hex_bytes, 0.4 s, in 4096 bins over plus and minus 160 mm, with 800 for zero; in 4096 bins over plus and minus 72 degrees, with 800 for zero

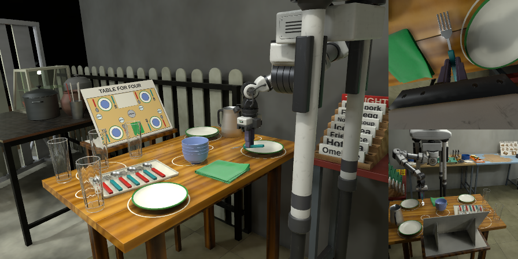R 210 406 1205, -1 100 0, 71 1 70, 13. Base. Camera 1216, -1 27 96, 100 5 0

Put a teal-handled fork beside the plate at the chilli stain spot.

7D881DA27800800800FFF800800800
